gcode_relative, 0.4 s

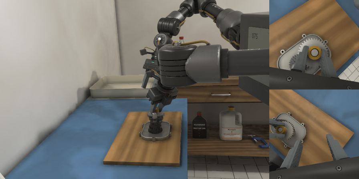R 442 -388 169, 41 29 -86, 57 -82 0, 54. L 433 -264 105, 23 -49 -84, -91 -42 0, 26. Camera 572 786 511, -5 -96 -28, -99 8 -8

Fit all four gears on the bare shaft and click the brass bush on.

T1 G91 G1 X0.0 Y-0.1 Z0.0
T2 G91 G1 X0.0 Y-0.1 Z-2.0 A0.1 B0.0 C-0.1 S46.3
